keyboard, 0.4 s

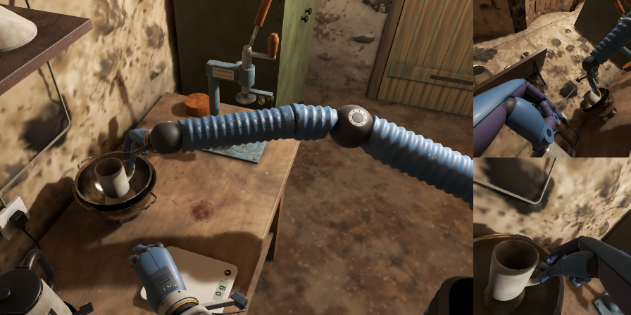R -306 828 873, -37 93 5, -45 -22 87, 5, tips 16 32 145, 25 50 143, 6 54 142, -9 35 58. L -162 670 429, -42 71 57, 41 71 -57, 0, tips 22 -47 90, 16 -42 142, 7 -34 81, -8 -31 71. Camera 1864, 0 68 74, 100 -1 0

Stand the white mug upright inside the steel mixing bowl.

R> a1 f23 w1 x5
